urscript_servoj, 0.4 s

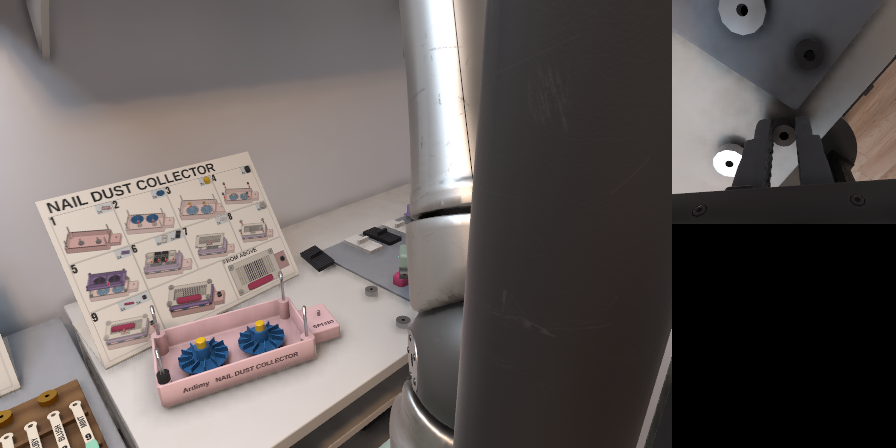R joints 41 30 -7 125 9 25 -6, 316 -299 22, 0 0 -100, -77 -64 0, 17. Torso joints 498. Base. Camera -109 265 492, 71 -59 -39, -65 -76 -5
servoj([0.7134, 0.5282, -0.1290, 2.1899, 0.1569, 0.4339, -0.0966])
rq_move(217)
set_torso([0.498])
set_base([0.000, 0.000, 0.0000])

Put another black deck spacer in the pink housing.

servoj([0.5481, 0.3893, -0.1634, 2.1771, 0.1175, 0.5837, 0.0579])
rq_move(255)
